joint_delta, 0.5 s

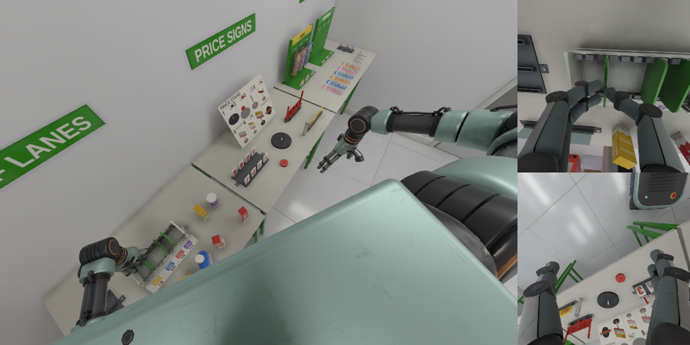R joints -31 88 105 79 -60 -73, 358 -508 290, 0 0 -100, 0 100 0, 126, tips 0 -75 146, 12 74 147, -12 74 147. L joints -8 23 89 19 -83 120, 359 394 107, -4 7 -100, 49 -87 -8, 4, tips 0 11 144, 12 -11 146, -12 -11 145. Torso joints 945. Base. Camera 115 -30 910, 46 -21 -86, -42 -91 0

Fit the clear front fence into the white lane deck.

R502497500498497499500 L367585637564528382515t500508501i500493501m500493501 B500500500
